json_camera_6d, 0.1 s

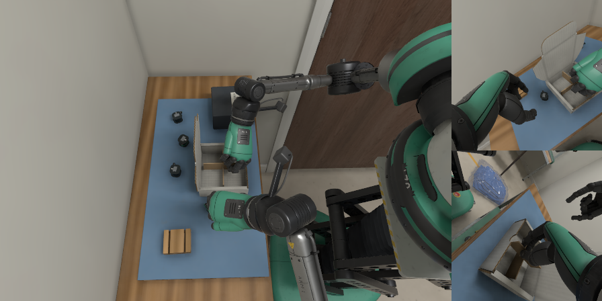R 18 37 825, -35 50 79, 12 86 -49, 0, tips 15 40 124, 24 54 125, 7 52 125, -10 43 56, -22 42 51. L 7 124 654, 3 27 96, 99 13 -7, 27, tips 15 -18 124, 15 -76 126, 6 -43 74, -10 -41 66, -22 -39 60. Base. Camera 799, 1 -50 -87
{"right": {"position": [0.018, 0.037, 0.825], "rotation": [0.929, 0.070, 0.362, 0.125, 0.865, -0.487], "gripper": 0.000, "thumb": [0.015, 0.040, 0.124], "index": [0.024, 0.054, 0.125], "middle": [0.007, 0.052, 0.125], "ring": [-0.010, 0.043, 0.056], "little": [-0.022, 0.042, 0.051]}, "left": {"position": [0.007, 0.124, 0.654], "rotation": [0.146, -0.954, 0.262, 0.989, 0.133, -0.065], "gripper": 0.027, "thumb": [0.015, -0.018, 0.124], "index": [0.015, -0.076, 0.126], "middle": [0.006, -0.043, 0.074], "ring": [-0.010, -0.041, 0.066], "little": [-0.022, -0.039, 0.060]}, "base": [0.000, 0.000, 0.000]}

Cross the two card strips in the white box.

{"right": {"position": [0.017, 0.038, 0.824], "rotation": [0.929, 0.070, 0.363, 0.125, 0.865, -0.487], "gripper": 0.000, "thumb": [0.016, 0.056, 0.118], "index": [0.022, 0.047, 0.122], "middle": [0.005, 0.042, 0.120], "ring": [-0.011, 0.043, 0.056], "little": [-0.021, 0.041, 0.052]}, "left": {"position": [0.007, 0.124, 0.654], "rotation": [0.146, -0.954, 0.262, 0.989, 0.133, -0.065], "gripper": 0.025, "thumb": [0.015, -0.019, 0.124], "index": [0.015, -0.074, 0.126], "middle": [0.006, -0.043, 0.074], "ring": [-0.010, -0.041, 0.066], "little": [-0.021, -0.039, 0.059]}, "base": [0.000, 0.000, 0.000]}
